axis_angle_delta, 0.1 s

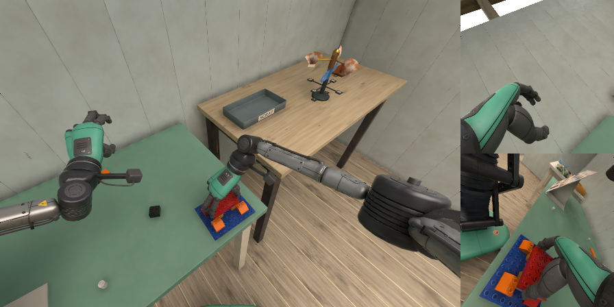R 431 19 46, 3 -1 -100, -58 82 -2, 89, tips 15 -5 124, 25 99 125, 7 100 125, -10 43 56, -22 42 51. L 513 327 267, 79 21 -57, -55 -15 -82, 54, tips 15 -12 124, 23 -81 125, 6 -81 125, -10 -40 66, -21 -39 60. Base. Head 0 43. Camera 107 -1 622, 69 0 -73, 0 -100 0

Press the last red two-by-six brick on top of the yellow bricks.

right position: 0.0 -0.1 -1.3; rotation: -0.97 0.20 -0.15 0.5; gripper: 7.4; thumb: 0.2 5.3 -0.6; index: -0.2 -2.8 0.2; middle: -0.1 -2.5 -0.2; ring: 0.0 0.0 0.0; little: 0.0 0.0 0.0
left position: 0.2 0.1 -0.1; rotation: -0.28 0.96 -0.01 0.1; gripper: 5.6; thumb: 0.0 0.3 0.1; index: -0.1 -0.5 0.1; middle: 0.0 0.5 -0.1; ring: 0.0 0.0 -0.1; little: 0.0 0.0 0.0
base: 0.0 0.0 0.0
head: -0.1 -0.1
